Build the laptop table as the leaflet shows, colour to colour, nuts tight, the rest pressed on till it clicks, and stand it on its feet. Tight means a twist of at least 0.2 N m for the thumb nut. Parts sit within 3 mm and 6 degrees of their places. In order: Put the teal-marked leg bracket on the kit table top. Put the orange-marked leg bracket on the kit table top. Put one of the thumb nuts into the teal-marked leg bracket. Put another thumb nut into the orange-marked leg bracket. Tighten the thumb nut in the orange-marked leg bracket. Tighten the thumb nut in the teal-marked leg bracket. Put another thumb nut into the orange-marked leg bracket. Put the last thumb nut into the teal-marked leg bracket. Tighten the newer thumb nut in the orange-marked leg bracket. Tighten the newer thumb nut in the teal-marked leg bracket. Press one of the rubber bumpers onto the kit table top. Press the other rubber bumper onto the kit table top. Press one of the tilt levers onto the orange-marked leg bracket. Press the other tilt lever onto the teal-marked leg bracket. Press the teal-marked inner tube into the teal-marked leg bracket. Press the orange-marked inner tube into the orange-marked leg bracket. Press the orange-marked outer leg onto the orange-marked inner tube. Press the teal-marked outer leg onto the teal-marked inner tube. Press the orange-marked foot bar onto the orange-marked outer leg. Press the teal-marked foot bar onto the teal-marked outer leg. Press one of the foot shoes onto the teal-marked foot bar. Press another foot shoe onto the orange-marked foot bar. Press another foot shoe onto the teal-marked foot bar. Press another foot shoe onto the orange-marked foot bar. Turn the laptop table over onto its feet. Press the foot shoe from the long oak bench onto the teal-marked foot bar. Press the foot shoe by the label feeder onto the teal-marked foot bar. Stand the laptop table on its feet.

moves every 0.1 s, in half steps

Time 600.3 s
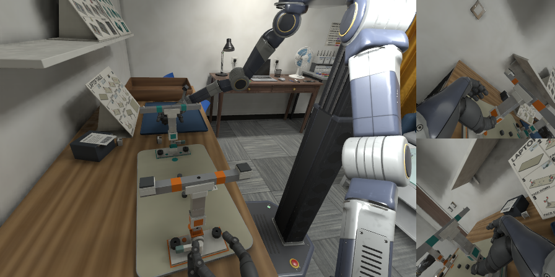C530 R463592439527517405405485471054t515500624i515595626m506543575r490540567l478539560e543556491 L507592301458507591591506541051t515486624i521420626m504420626r488420622l473418609e584552321

R486492504529478543500t500512500i500490499 L502498501
R488494505529476546500t500513500i500490500
R489496503529476546500t500514500i500488500
R489498503529478546500t500513500i500488500
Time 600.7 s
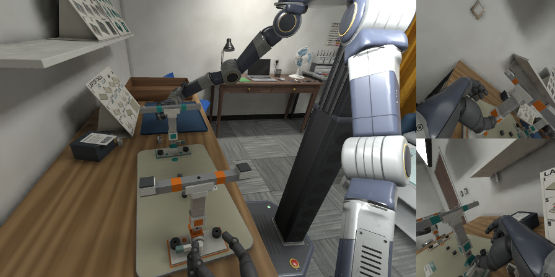C530 R460592440531548418422463449031t515516624i515581626m506543575r490540566l478539560e532548491 L507592301458508591591506541051t515486624i521420626m504420626r488420622l473418609e584552321

R491502504529478546500t500504500i500489500
R491504504530476544500t500501500i500495500
R492504502530476544500t500501500i500496500
R492508502529478546500t500499500i500499500
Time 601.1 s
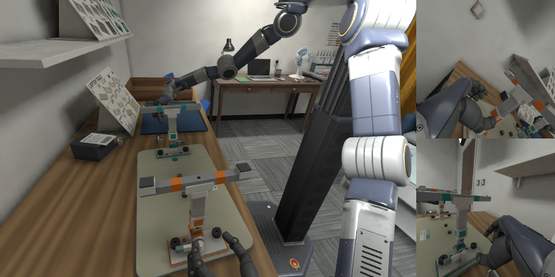C530 R457595441523574437448455428024t515519624i515573625m506543574r490540566l478539560e527542491 L507592301458508591591506541051t515486624i521420626m504420626r488420622l473418609e584552321

R494510503528478545500t501506499i501491499m500500499r500500499l501500499
R494510503529478543500t500502500i500499500m500501500r499500500l501500500e499494513
R494512503529478546500t500507499i500494499m500500499r500500499l500500499
R494514503529478546500t499499500i499503500m500500501r500500501l500500501
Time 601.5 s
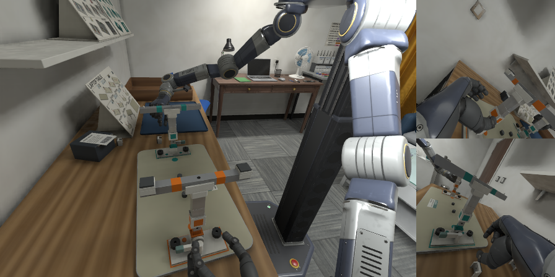C530 R454598442505589456474458413019t515523624i516569625m506543574r490540566l479539559e528542494 L507592301458507591591506541051t515486624i521420626m504420626r488420622l473418609e584552321

R495516502528478545500
R494514503529478546500
R495514504530478544500
R496516503529478543500
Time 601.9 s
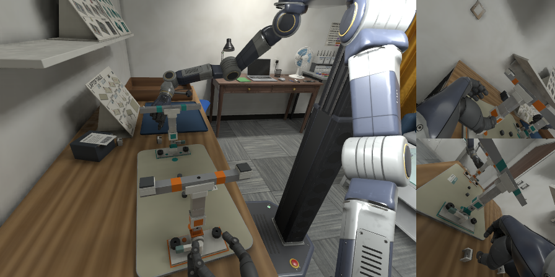C530 R451602443475594478505479402021t515521624i515572625m506543575r490540567l479539560e532545497 L507592301458507591591506541051t515486624i521420626m504420626r488420622l473418609e584552321

R496516503528476545500
R496518503529478543500e518510512
R498530503520486530500
R501540503508494514500
